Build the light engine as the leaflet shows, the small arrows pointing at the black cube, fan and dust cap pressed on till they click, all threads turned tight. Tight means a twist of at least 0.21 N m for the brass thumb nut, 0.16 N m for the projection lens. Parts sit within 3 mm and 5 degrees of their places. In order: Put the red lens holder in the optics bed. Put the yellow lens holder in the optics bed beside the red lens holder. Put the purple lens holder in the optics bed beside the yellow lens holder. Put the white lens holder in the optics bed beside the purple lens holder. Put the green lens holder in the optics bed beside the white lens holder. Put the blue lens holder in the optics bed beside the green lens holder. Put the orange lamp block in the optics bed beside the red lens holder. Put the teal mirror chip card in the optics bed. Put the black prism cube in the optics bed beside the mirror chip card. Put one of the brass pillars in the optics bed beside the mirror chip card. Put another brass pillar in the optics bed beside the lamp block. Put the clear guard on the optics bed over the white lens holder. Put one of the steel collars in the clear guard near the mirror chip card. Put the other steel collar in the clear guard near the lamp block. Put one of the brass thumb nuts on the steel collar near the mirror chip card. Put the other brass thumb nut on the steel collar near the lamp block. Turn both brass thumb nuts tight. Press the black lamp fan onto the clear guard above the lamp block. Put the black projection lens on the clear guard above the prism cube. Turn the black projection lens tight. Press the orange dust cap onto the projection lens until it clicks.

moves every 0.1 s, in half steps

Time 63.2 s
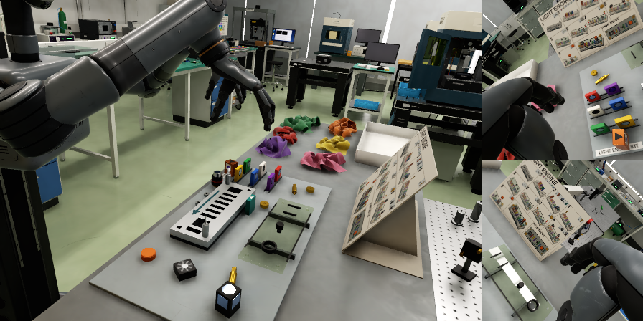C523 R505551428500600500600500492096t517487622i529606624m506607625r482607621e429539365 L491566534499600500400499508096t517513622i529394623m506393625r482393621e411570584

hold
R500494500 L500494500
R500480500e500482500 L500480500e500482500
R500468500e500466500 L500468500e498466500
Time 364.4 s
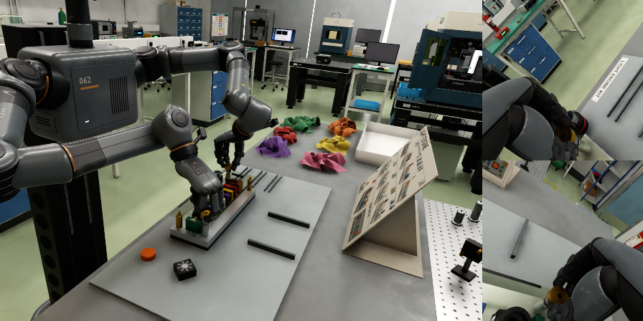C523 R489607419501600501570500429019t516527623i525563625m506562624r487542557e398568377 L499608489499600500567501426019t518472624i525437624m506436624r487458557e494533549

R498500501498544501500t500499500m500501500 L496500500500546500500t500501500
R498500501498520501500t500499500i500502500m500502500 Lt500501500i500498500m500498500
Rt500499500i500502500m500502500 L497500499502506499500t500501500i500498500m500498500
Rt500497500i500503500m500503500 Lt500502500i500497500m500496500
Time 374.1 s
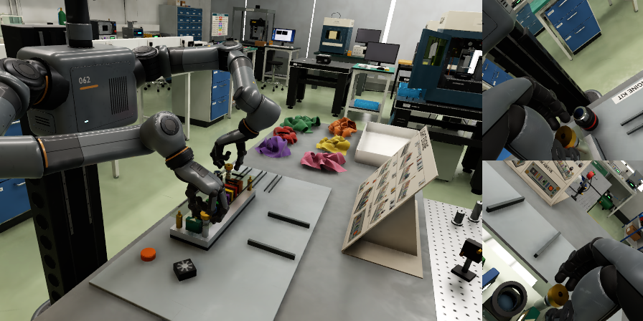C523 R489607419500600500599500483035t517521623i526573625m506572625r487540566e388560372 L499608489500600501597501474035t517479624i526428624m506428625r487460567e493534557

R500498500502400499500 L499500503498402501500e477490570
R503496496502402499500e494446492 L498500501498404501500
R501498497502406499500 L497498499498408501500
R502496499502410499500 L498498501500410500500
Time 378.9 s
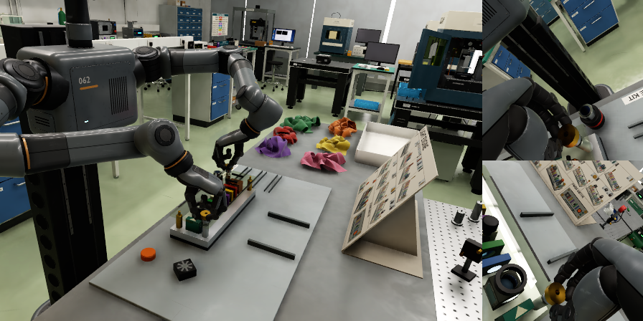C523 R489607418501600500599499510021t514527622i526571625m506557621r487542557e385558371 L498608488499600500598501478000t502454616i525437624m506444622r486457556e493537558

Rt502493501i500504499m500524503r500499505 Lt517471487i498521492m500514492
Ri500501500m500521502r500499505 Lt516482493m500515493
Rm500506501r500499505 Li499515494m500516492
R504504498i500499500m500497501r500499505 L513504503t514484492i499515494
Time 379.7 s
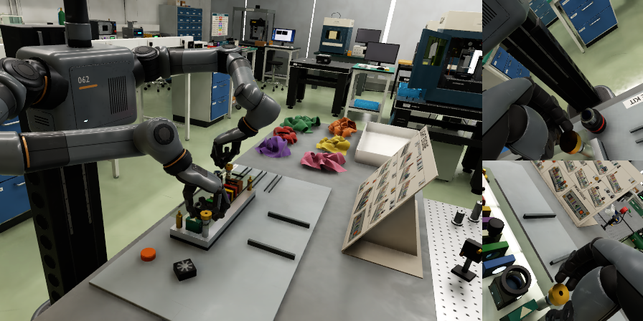C523 R488607419501600500599499513036t516521623i526573625m506573625r487541566e385558371 L497608489499600500597501477000t507446615i524443624m506441625r486457556e493537559

R504502500500456500500t501500500 Lt513482491
R504502500500434500500 Lt513482490i498519492m500522488
R504500500501418502500
R507500501501408502500
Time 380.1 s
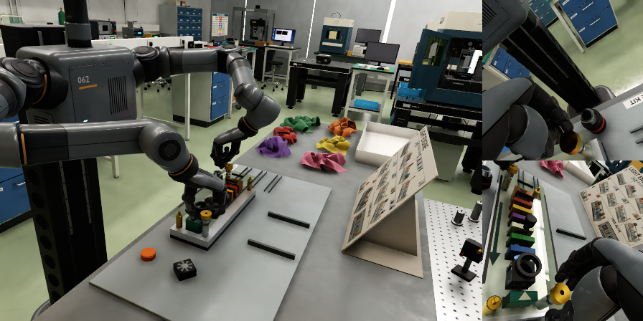C523 R488607418501600500580500561035t517521623i526573625m506573625r487541566e386554371 L497607489499600500597501477000t507445616i524444624m506441625r486457556e493537559

R507500501501406502500 Lt513481490
R506500504501404502500 L515506504
R506500504501402502500t500501500i500497500m500498500 Lm500523488
R505502502501404502500t500504500i499494500m500495500 Lt513481489i498519491
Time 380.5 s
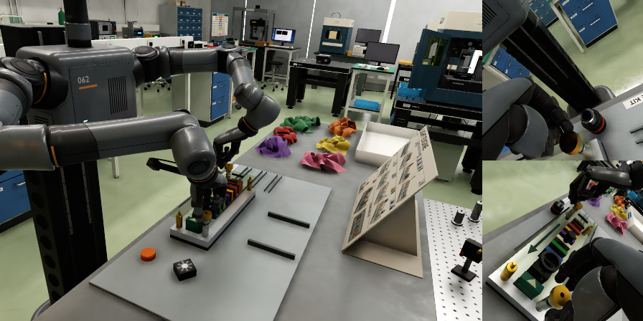C523 R489607419501600500529500596035t517521623i526572625m506572625r487541566e399557374 L497607489498600500597502477000t507445616i524444624m506440626r486457556e493537559

R505502502501406502500m500495500 Lm500524487
R504502503501420502500t500504500i499494500m500495500 Li498520491
R504502503499438503500t500504500i499494500m500495500
R504502500499464503500i499494500m500495500
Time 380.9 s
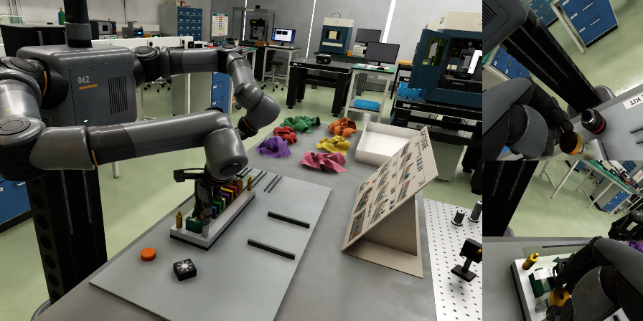C523 R489607419501600501471500596024t517525623i525565625m506566625r487541566e413559381 L497607489498600500597502477000t507445616i524444624m506440626r486457556e493537559

Rt500504500i500498500m500495500
R504502500t500505499i500496499m500497499
Rt502520494i499488496m500491496r500500498
R504502500498500501500t503528490i499484494m500487493r500500497
R504502500
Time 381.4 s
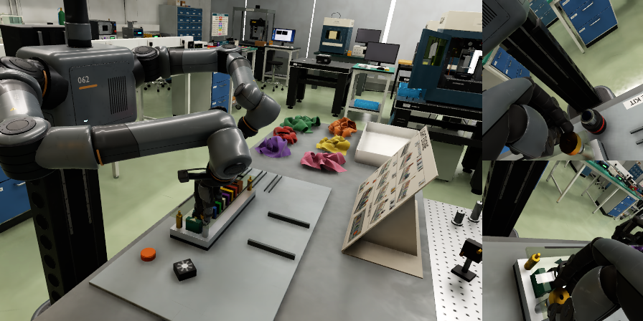C523 R489607419501600500466500594018t517528623i525563625m506563624r487541565e414559382 L497607489498600500597502477000t507445616i524445624m506440626r486457556e493537559

Rt503527490i499484494m500486494r500500497
Rr500500497
hold
Rr500500497
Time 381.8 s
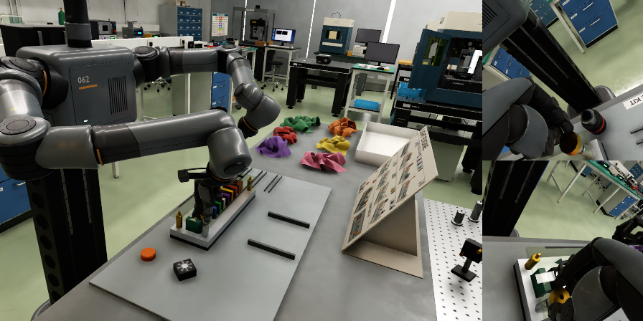C523 R489607419501600500466500594018t516528623i525562625m506563624r487541562e414559382 L497607489498600500597502477000t507445616i524445624m506440626r486457556e493537559

R507502501
R509504500
Rt504529489i499483494m500485493r500501498
Rt505532486i498481493m500483492r500501498
R509504500t505536484i498479492m500482491 Lt513480488
Rt505537483i498478491m500481491r500501499
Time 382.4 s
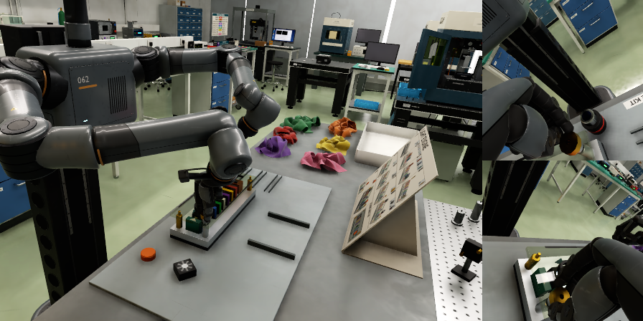C523 R489607419501600500466500594017t517529623i525563625m506563624r487542557e415559383 L497607489498600500597502477000t507445616i524445624m506440626r486457556e493537559

R509502500500502500500r500501499
R509502500500514500500
R509504500500528500500e481492485
R509504500500544500500e464496478
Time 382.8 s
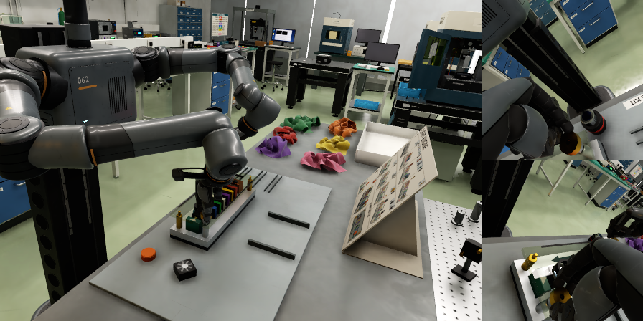C523 R489607419500600500479500598017t514529623i525562625m506563624r486543557e413558381 L497607489499600500597501477000t507445616i524445624m506440626r486457556e493537559

R510504502500556500500e454498474
R512504501500552500500t510537483 Lm500525486
R511504499500542500500
R509502500500526500500
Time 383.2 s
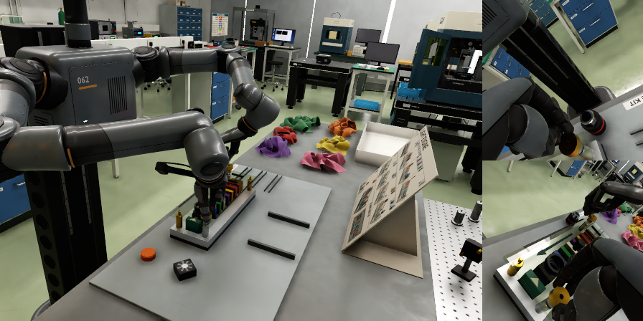C523 R489607419500600500509500600017t511529623i525562625m506563624r486543557e405558377 L496608490498600500597502477000t508444616i524446624m506440626r486457556e493537559

Rt513538482
hold
Rt515538482 Lt512481488
R508502498500504500500 L518506500
R508502498500514500500
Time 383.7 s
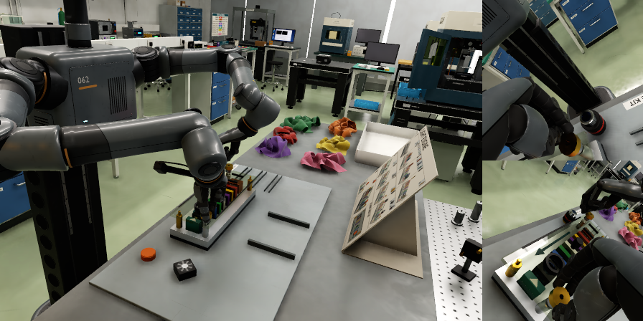C523 R489607419500600500514500599017t511529623i525562625m506563624r486543557e403558376 L496608490498600500597502477000t509444616i524446624m506440626r486457556e493537559

R508502498500526500500t516538482
R508502498500532500500
R508504498500532500500
R512502496499522498500
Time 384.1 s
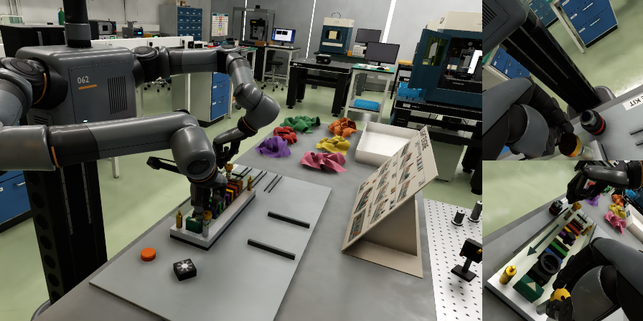C523 R489607420500600500533500594016t520529623i525559624m506564625r486543557e399557374 L496608490498600500597502477000t509444616i524447624m506440626r486457556e493537559

Rt506538482i498482492m500479490
hold
R511502495500504500500
Rt505531487i499486494m500483492 Lt512481489
Rt502512496i500494498m500493497 L509500500500500500500t510490494i499510495m500517490r500500502
Rt500499500i500501500m500500499 L503496501t505512504i501494500m500501496r500502506
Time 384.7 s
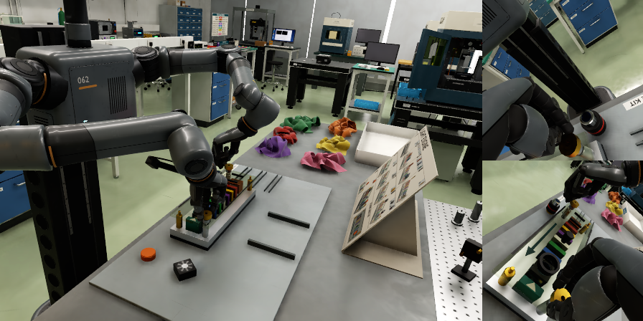C523 R489607420501600501534499594017t519529623i525560624m506564625r486543557e398557374 L496607490498600500597502477000t509445617i524447623m506440626r486457556e493537559

Rt500499500i500501500m500501500 L502490499t506531507i502482501m500488498r500501507
Rt500499500i500502500m500502500 L504484498t505534507m500486499r500500507
R506494495t500499500i500501500m500503501 L504478500502498499500t503533506i502484501r500501506
R504486496t500497499i500501499m500504500 L504474503502496499500t503518501
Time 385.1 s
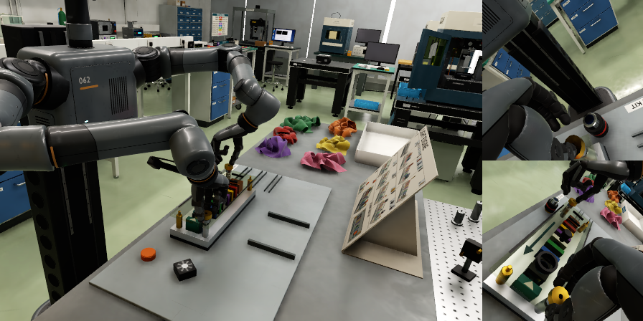C523 R490607419500600500535499594023t519526623i525565625m506566625r486543557e398557374 L496604490498600500597502478031t515476623i526430624m506428625r487459565e493535560

R502476490500506500500t499492500i501509499m500508500r500499504 L507472510500488500500t502505500
R496472484500514500500t498488500i501515499m500513500r500498506 L510474515500480500500t501500500e489480523
R488478472500522500500t498489501i502517500m500512500r500498507 L512480521500472500500
R484488463500530500500i501509501r500499505e457476486 L514486524500468500500
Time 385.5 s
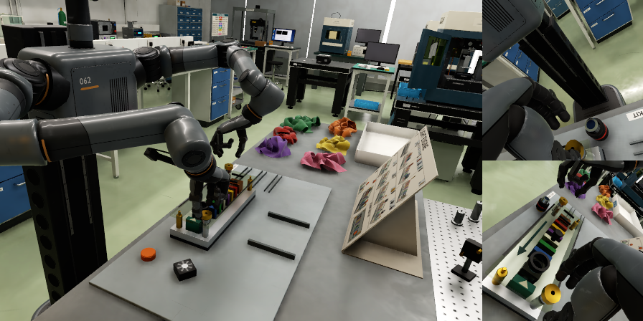C523 R490602417501600500542499591042t518517623i526576624m506576625r487541561e394554372 L498599492499600500599501488038t517481623i526426624m506426625r487460567e490532565

R482496455500534500500t499497500r500500504 L516490528500464500500
R481502453500536500500i500499500 L516490528500464500500
R481520453500538500500r500500502 L518490527500464500500
R483538453500538500500 L518490527500464500500
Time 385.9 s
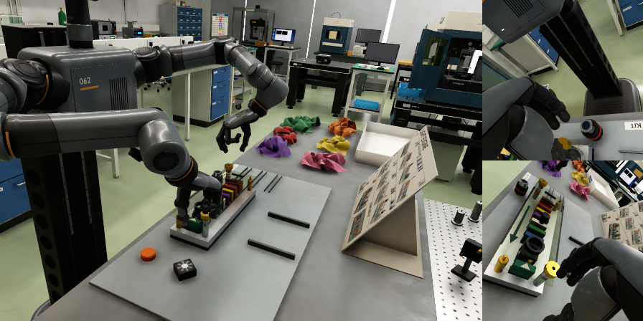C523 R485603406501600500567499575052t517512623i527581625m506581625r487540566e383550370 L502596498499600500598501518038t517481623i526426624m506426625r487460567e486530573

R483560453500536500500 L518490527500464500500
R486572453500536500500 L518490527500464500500
R488568463500530500500 L518492527500464500500
R491552473499522498500 L518492527500466500500e475484530
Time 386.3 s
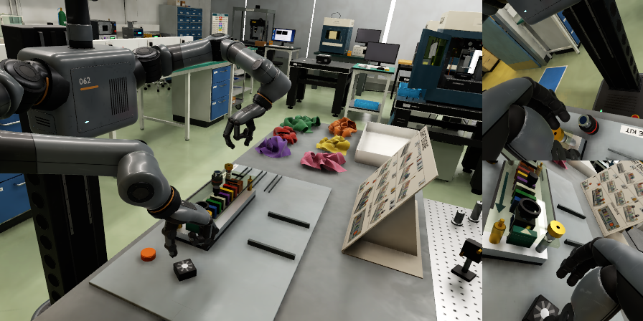C523 R482617396500600501583499555052t517512623i527581625m506581625r487540567e376552370 L506594504499600500590501544038t517481623i526426624m506426625r487460567e481529581

R493530486497512499500 L518490527500466500500
R497510495 L518488527500464500500
L516490528500464500500
R500500500500500500500 L518490527500464500500
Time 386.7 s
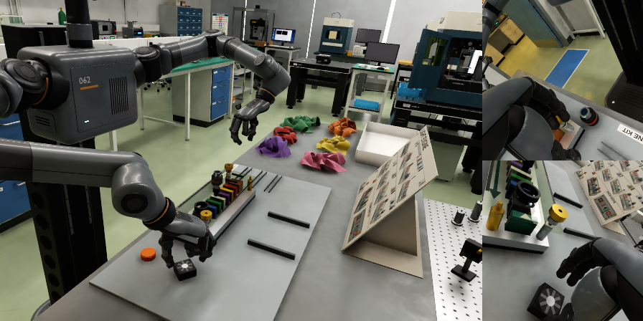C523 R482620394501600500586499551052t517512623i527581625m506581625r487540567e375553370 L510592510499600500575501566038t517481623i526426624m506426625r487460567e475526588

L518490527500464500500
L518490527500464500500
L518490527500464500500
L518490527500464500500
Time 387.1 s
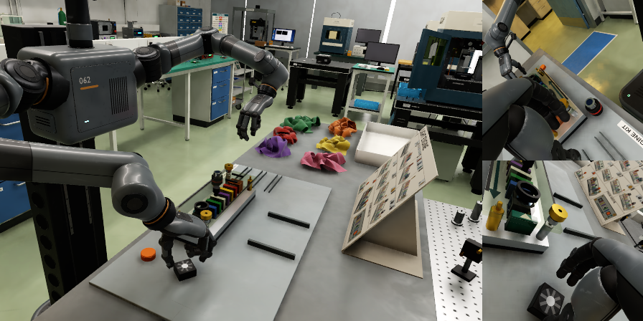C523 R482621394501600500586499551052t517512623i527581625m506581625r487540567e375553370 L513590515499600500558501582038t517481623i526426624m506426625r487460567e469525593

L518490527500466500500
L517492525500468500500
L512492521502472499500
L510494515502478499500
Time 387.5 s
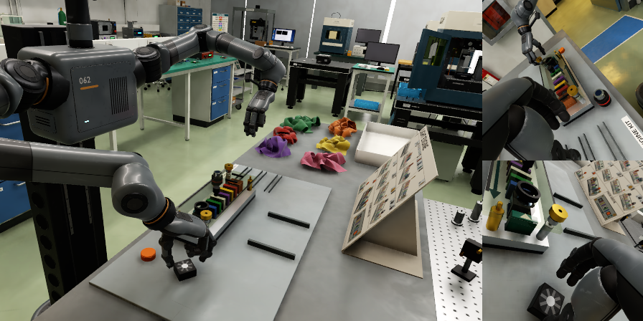C523 R482620394501600500586499551052t517512623i527581625m506581625r487540567e375553370 L517589520499600500535501594038t517481623i526426624m506426625r487460567e463523597

L506496508500488500500
hold
L501500502
hold
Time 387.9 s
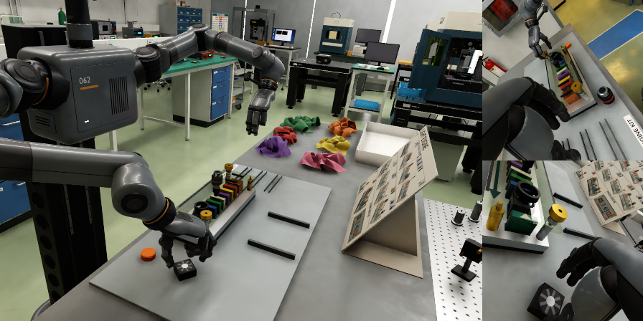C523 R482621394501600500586499551052t517512623i527581625m506581625r487540567e375553370 L518588522499600500528500596038t517481623i526426624m506426625r487460567e462523598

hold
hold
R498498501
R496498500 L497500499
hold
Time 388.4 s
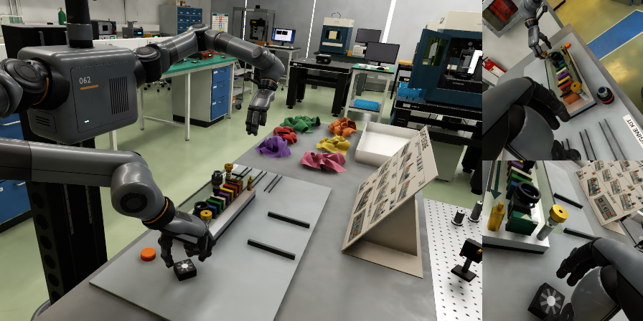C523 R481620394501600500586499551052t517512623i527581625m506581625r487540567e374553370 L518588522499600500528500596038t517481623i526426624m506426625r487460567e461523598

hold
hold
R500506500
R500514500
R500520500
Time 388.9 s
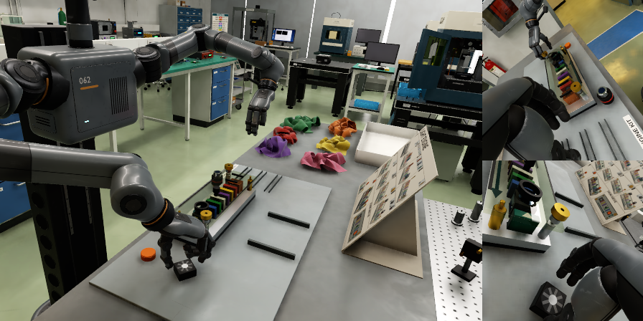C523 R481622394501600500586499551052t517512623i527581625m506581625r487540567e374553370 L518588522499600500528500596038t517481623i526426624m506426625r487460567e461523598

R500522500t500503500i500497500m500497500
R500520500t500505500i500498500
R500516500t501515499i499493500m500493499r500500498
Rt500502500i500499500m500499499r500499500
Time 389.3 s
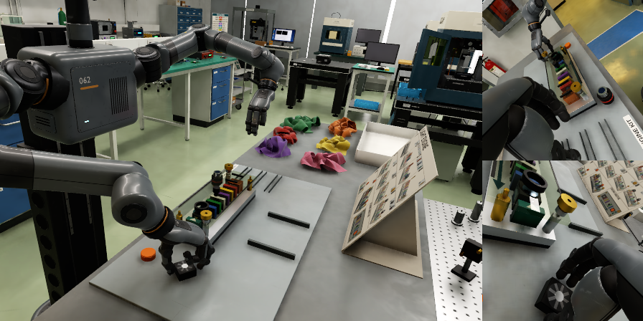C523 R481626394501600500586499551044t517518623i526578625m506578625r487540566e375555370 L518588522499600500528500596038t517481623i526426624m506426625r487460567e461523598

Rt500510499i499493500m500494499r500500499
R500500500t499497500i500499500m500500501r500500501
Rt500510498i500494499m500495499r500501499
Rt502522495i499489498m500490497r500500497
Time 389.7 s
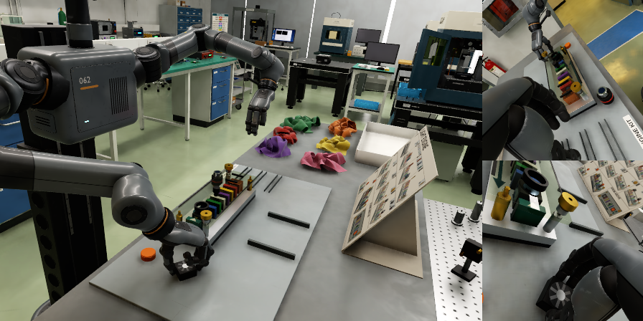C523 R481626394501600500586499551038t517520623i526575625m506575625r487540566e375555370 L518588522499600500528500596038t517481623i526426624m506426625r487460567e461523598

Rt503531491i499485497m500486495
Rm500486496r500500497
Rt504530490i499483496m500484495r500500497
hold
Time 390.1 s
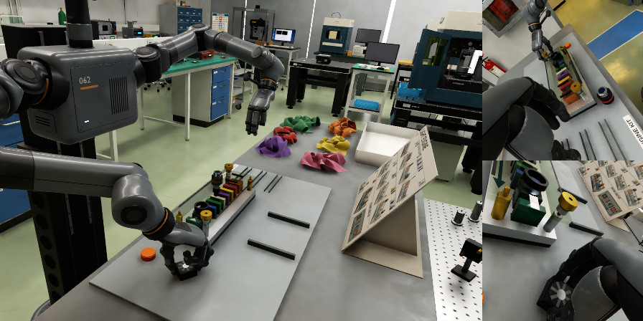C523 R481626394501600500586499551034t516524623i526574624m506574624r487540562e375555370 L518588522499600500528500596038t517481623i526426624m506426625r487460567e461523598

Rr500500497
hold
Rr500501497
hold
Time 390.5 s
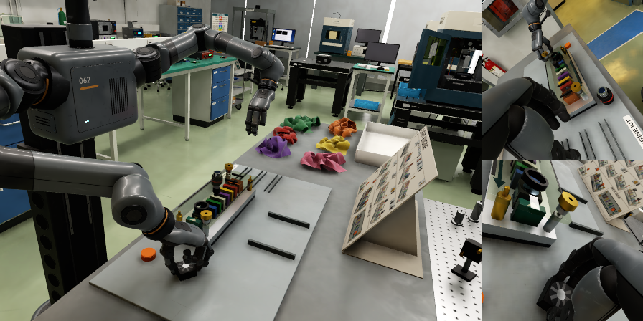C523 R481626394501600500586499551034t516524623i526574624m506574624r487541558e375555370 L518588522499600500528500596038t517481623i526426624m506426625r487460567e461523598

R498498501
R500484504r500501499
R502468508500504500500
R508444521500508500500
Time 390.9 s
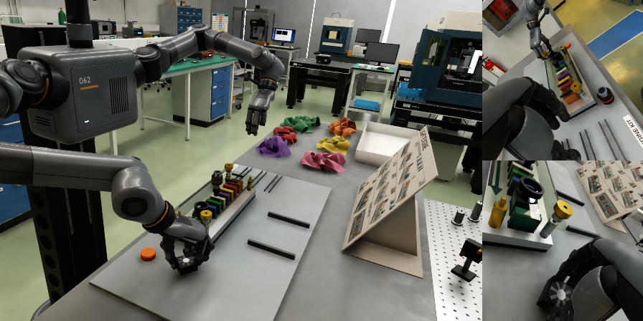C523 R481622395500600500587499549034t516524623i526574624m506574624r487542557e375554370 L518588522499600500528500596038t517481623i526426624m506426625r487460567e461523598

R511424535500510500500
R514412547500514500500
R516414555500518500500e515472499
R519430569500522500500
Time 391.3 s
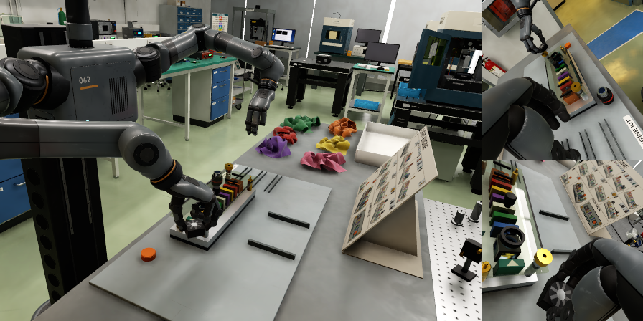C523 R484604406501600500592499538034t516524623i526574624m506574624r487542557e376548369 L518588522499600500528500596038t517481623i526426624m506426625r487460567e461523598

R522452581500526500500
R526474592500530500500
R530488601500532500500
R531496607502534499500
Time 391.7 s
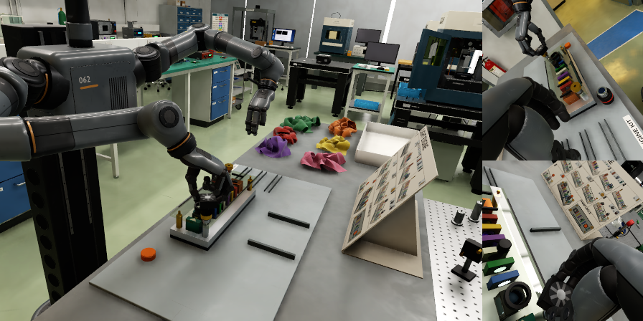C523 R489599423500600500598500520034t516524623i526574624m506574624r487542557e387553371 L518588522499600500528500596038t517481623i526426624m506426625r487460567e461523598

R532498609502534499500
R531498607500534500500e603530541
R531498607500536500500
R531500607499536498500
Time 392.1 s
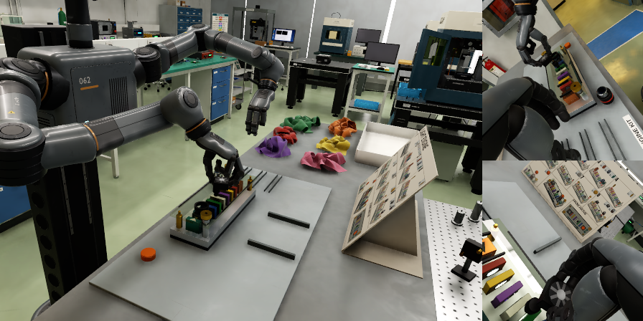C523 R496598447500600500600500494034t516524623i526574624m506574624r487542557e410560380 L518588522499600500528500596038t517481623i526426624m506426625r487460567e461523598

R529502608499534498500
R528504607500534500500
R527506600500532500500e585508594
R522514581500526500500e562502581
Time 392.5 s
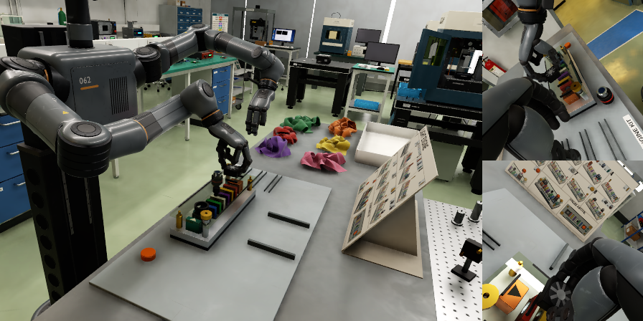C523 R503600472500600500594500467034t516524623i526574624m506574624r487542557e430564399 L518588522499600500528500596038t517481623i526426624m506426625r487460567e461523598

R516524559500518500500
R507528532499510498500
R502526513
R500516500502500499500
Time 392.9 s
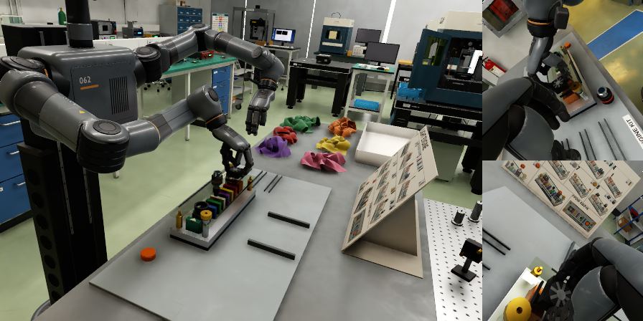C523 R504605478500600500592500460034t516524623i526574624m506574624r487542557e436566408 L518588522499600500528500596038t517481623i526426624m506426625r487460567e461523598

hold
hold
R498500501t505530490r500501499
hold
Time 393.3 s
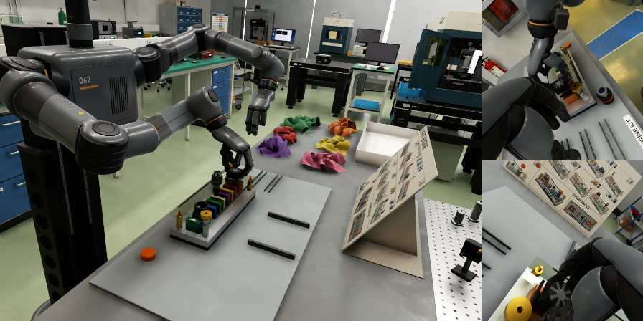C523 R504605478500600501592500461034t517524623i526574624m506574624r486543557e435566408 L518588522499600500528500596038t517481623i526426624m506426625r487460567e461523598

hold
R500502500502500499500
R498504501
R498504501502500499500
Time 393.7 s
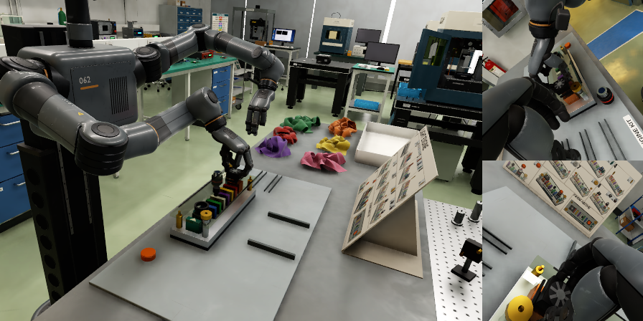C523 R504606478501600501592500461034t518523623i526574624m506574624r486543556e435567407 L518588522499600500528500596038t517481623i526426624m506426625r487460567e461523598

R498500501502500499500
hold
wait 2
R499502498
R499504498500498500500
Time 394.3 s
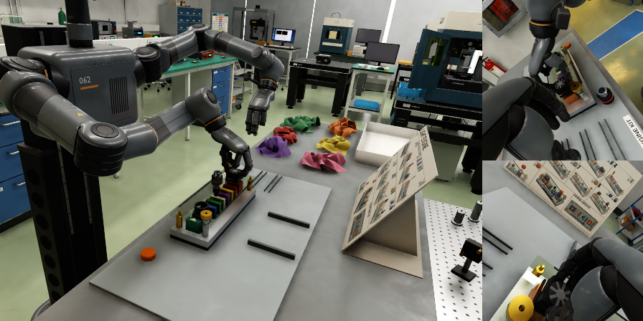C523 R504606478501600502592500461034t518523623i526574624m506574624r486543556e435567407 L518588522499600500528500596038t517481623i526426624m506426625r487460567e461523598

R499506498
R499506498501498497500
R500506500
R500504500500500500500
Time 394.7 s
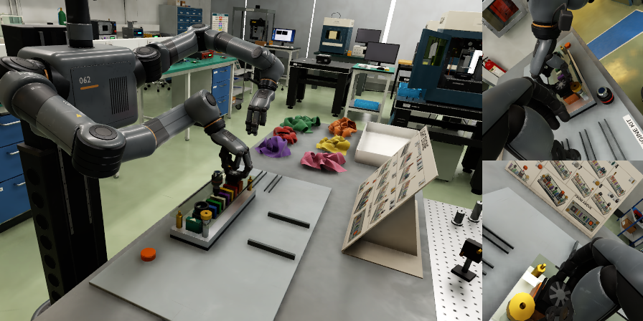C523 R504607478502600502592499462034t518523623i526574624m506574624r486543556e434568406 L518588522499600500528500596038t517481623i526426624m506426625r487460567e461523598

hold
hold
R499506498
R499510498
